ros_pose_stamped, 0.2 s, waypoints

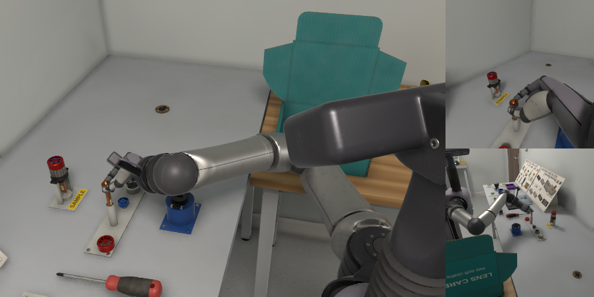R 571 -150 117, 68 36 -65, 47 -88 0, 6, tips 12 26 104, 13 51 105, 5 37 55, -8 34 50. Base. Camera 103 297 658, 36 -72 -60, -89 -45 1
pose: {position: {x: 0.5709, y: -0.1496, z: 0.1173}, orientation: {x: -0.880, y: -0.217, z: -0.409, w: 0.102}}
gripper: {position: 0.0056}
thumb: {thumb_x: 0.0122, thumb_y: 0.0256, thumb_z: 0.1039}
index: {index_x: 0.0133, index_y: 0.0508, index_z: 0.1052}
middle: {middle_x: 0.0054, middle_y: 0.0368, middle_z: 0.0553}
ring: {ring_x: -0.0084, ring_y: 0.0340, ring_z: 0.0498}
base: {forward: 0.0000, left: 0.0000, turn_left: 0.000}

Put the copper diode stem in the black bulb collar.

pose: {position: {x: 0.5710, y: -0.1497, z: 0.1365}, orientation: {x: -0.881, y: -0.218, z: -0.408, w: 0.102}}
gripper: {position: 0.0000}
thumb: {thumb_x: 0.0134, thumb_y: 0.0368, thumb_z: 0.1004}
index: {index_x: 0.0148, index_y: 0.0406, index_z: 0.1022}
middle: {middle_x: 0.0054, middle_y: 0.0368, middle_z: 0.0538}
ring: {ring_x: -0.0084, ring_y: 0.0340, ring_z: 0.0486}
base: {forward: -0.0001, left: 0.0001, turn_left: 0.000}
